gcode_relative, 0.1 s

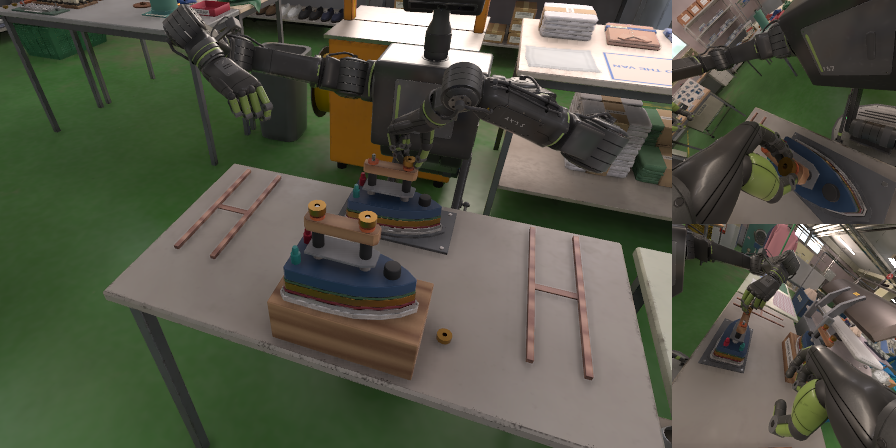R 438 -302 253, -3 20 -98, 33 93 18, 20, tips 16 22 106, 17 71 107, 6 44 74, -10 41 66, -22 39 59. L 358 19 181, 0 1 -100, 49 87 1, 19, tips 16 -28 124, 24 -62 125, 7 -63 126, -10 -43 56, -22 -42 51. Base. Camera 1165 142 667, -72 -26 -64, -34 94 0

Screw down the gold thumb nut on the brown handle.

T1 G91 G1 X0.0 Y0.0 Z0.0 A0.0 B0.0 C0.0 S20.5
T2 G91 G1 X0.0 Y0.4 Z-0.1 A0.1 B0.1 C-11.0 S4.5
